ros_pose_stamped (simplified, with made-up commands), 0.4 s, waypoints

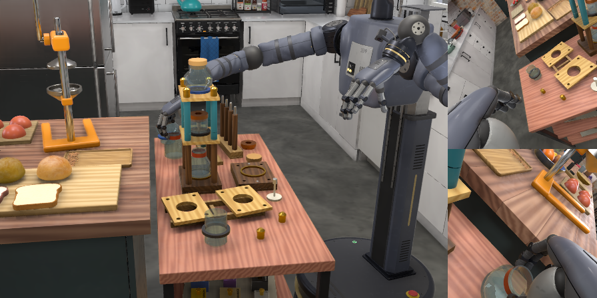R 711 -185 98, 0 0 -100, 100 3 0, 38, tips 15 19 124, 24 71 125, 7 73 126, -10 40 63, -21 39 57. L 368 409 320, 0 0 -100, -100 0 0, 96, tips 15 12 123, 21 -106 124, 4 -106 125, -13 -107 122, -28 -104 102. Base. Camera 1113 1462 699, -31 -88 -36, -94 33 0
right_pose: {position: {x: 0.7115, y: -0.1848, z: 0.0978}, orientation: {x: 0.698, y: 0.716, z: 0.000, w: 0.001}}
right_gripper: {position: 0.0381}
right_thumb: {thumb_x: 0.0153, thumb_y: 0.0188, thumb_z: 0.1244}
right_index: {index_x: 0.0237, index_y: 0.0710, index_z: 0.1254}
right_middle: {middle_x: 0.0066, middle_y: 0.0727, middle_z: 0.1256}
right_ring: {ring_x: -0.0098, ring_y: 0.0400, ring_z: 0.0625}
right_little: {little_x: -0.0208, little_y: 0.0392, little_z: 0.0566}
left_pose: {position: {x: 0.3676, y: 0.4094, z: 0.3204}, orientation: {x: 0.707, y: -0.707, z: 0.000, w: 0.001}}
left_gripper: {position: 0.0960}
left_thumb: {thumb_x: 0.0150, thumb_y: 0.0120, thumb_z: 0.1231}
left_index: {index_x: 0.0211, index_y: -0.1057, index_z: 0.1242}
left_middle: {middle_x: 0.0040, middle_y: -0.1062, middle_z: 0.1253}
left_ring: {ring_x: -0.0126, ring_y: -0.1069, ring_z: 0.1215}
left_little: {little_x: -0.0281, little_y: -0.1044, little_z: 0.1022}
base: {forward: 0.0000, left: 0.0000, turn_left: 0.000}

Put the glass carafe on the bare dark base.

right_pose: {position: {x: 0.6890, y: -0.1645, z: 0.1797}, orientation: {x: 0.697, y: 0.717, z: 0.001, w: 0.001}}
right_gripper: {position: 0.0232}
right_thumb: {thumb_x: 0.0166, thumb_y: 0.0328, thumb_z: 0.1223}
right_index: {index_x: 0.0227, index_y: 0.0650, index_z: 0.1244}
right_middle: {middle_x: 0.0061, middle_y: 0.0642, middle_z: 0.1234}
right_ring: {ring_x: -0.0097, ring_y: 0.0399, ring_z: 0.0586}
right_little: {little_x: -0.0206, little_y: 0.0392, little_z: 0.0538}
left_pose: {position: {x: 0.3671, y: 0.4097, z: 0.3205}, orientation: {x: 0.707, y: -0.707, z: 0.000, w: 0.000}}
base: {forward: 0.0002, left: 0.0000, turn_left: 0.000}
